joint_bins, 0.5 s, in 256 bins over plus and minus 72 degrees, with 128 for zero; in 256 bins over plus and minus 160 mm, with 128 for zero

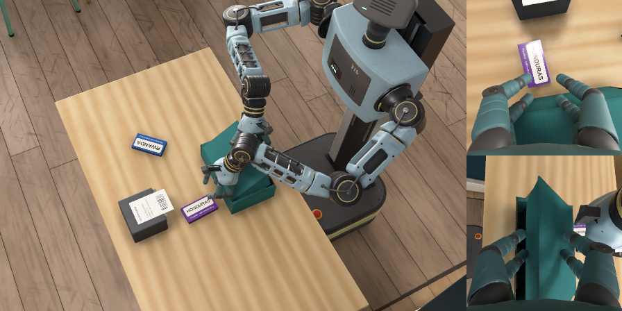R joints 78 25 -76 105 70 -68 75, 484 71 133, 30 49 -82, 94 -1 33, 53, tips 19 -34 131, 19 34 131, -19 34 131, -19 -34 131. L joints 62 21 -53 82 45 -89 124, 621 100 79, 40 -8 -91, -18 -98 0, 35, tips 18 26 131, 19 -26 131, -19 -26 131, -19 25 131. Torso joints 615. Base. Camera 947 763 1567, -25 -43 -87, -89 45 4

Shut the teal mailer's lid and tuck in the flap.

124 130 123 136 114 131 134 121 128 128 128 128 128 128 128 127 128 128 127 129 128 128 128 128 128 128 128 81 128 128 128 128 128 128 128 128 128 128 128 128 128 128 128 128
